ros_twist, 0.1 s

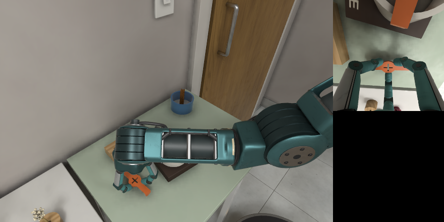R 567 175 29, 0 0 -100, -73 68 0, 31, tips 0 -23 151, 19 11 151, -23 13 152. Camera 350 416 558, 34 -67 -66, -89 -46 1

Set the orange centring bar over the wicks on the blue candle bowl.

twist: {linear: {x: 0.001, y: -0.044, z: 0.161}, angular: {x: 0.00, y: 0.00, z: 0.00}}
gripper: {position: 0.016}
thumb: {thumb_x: 0.000, thumb_y: 0.000, thumb_z: 0.000}
index: {index_x: 0.000, index_y: 0.000, index_z: 0.000}
middle: {middle_x: 0.000, middle_y: 0.000, middle_z: 0.000}
